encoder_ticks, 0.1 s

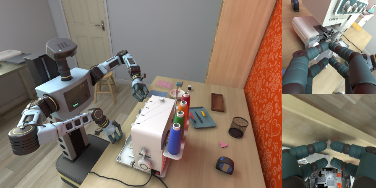R joints 108 46 -110 127 -111 57 145, 461 -69 12, 45 28 -85, -56 83 -2, 5, tips 19 -11 109, 19 10 109, -19 10 109, -19 -10 109. L joints 131 71 -121 124 -73 24 -67, 514 118 189, 58 -70 -41, -59 -71 38, 0, tips 19 5 130, 19 -8 130, -19 -7 130, -19 6 130. Torso joints 468. Base. Camera 878 -596 743, -39 74 -55, 90 45 -3
3282,2573,798,3495,790,2701,3693,5,19,-11,109,19,10,109,-19,10,109,-19,-10,109,3542,2852,674,3456,1220,2323,1283,0,19,5,130,19,-8,130,-19,-7,130,-19,6,130,468,0,0,2048

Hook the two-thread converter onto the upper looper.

3295,2525,789,3505,734,2762,3736,8,19,-12,109,19,12,109,-19,13,109,-19,-13,109,3542,2852,674,3456,1220,2323,1283,0,19,4,130,19,-4,129,-19,-4,129,-19,3,129,468,0,0,2048
